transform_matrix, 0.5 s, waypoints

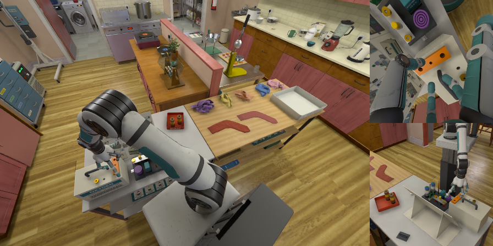R 556 275 222, 0 0 -100, 25 97 0, 52, tips 0 -35 147, 112 -36 130, 20 28 146, -20 28 146, -112 -36 130. Base. Camera 3 141 1018, 50 -40 -77, -62 -79 0
matrix: -0.968 0.250 0.002 0.556 0.250 0.968 -0.003 0.275 -0.002 -0.002 -1.000 0.222; gripper: 0.052; thumb: 0.000 -0.035 0.147; index: 0.112 -0.036 0.130; middle: 0.020 0.028 0.146; ring: -0.020 0.028 0.146; little: -0.112 -0.036 0.130
base: 0.000 0.000 0.000

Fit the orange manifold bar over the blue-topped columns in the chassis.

matrix: -0.967 0.254 -0.002 0.556 0.254 0.967 -0.007 0.275 0.000 -0.007 -1.000 0.174; gripper: 0.042; thumb: 0.000 -0.028 0.147; index: 0.114 -0.037 0.128; middle: 0.018 0.024 0.146; ring: -0.018 0.024 0.146; little: -0.113 -0.037 0.129
